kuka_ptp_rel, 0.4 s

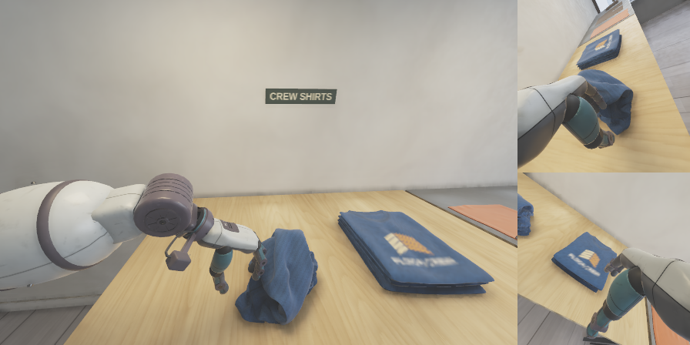R joints 4 64 75 124 85 -98 9, 440 -600 226, 0 0 -100, 100 0 0, 119, tips 21 -14 152, 30 130 154, 6 130 155. L joints 120 49 -79 130 81 -62 17, 569 10 102, 0 0 -100, -41 91 0, 58, tips 22 -19 154, 30 -97 155, 6 -97 155. Torso joints 285. Base. Head -5 20. Camera 269 -8 475, 94 -8 -34, -9 -100 0

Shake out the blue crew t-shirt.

L: PTP_REL {A1 -3.73, A2 0.14, A3 -1.64, A4 0.65, A5 -4.96, A6 1.78, A7 0.51}
L: GRIP(58.6)
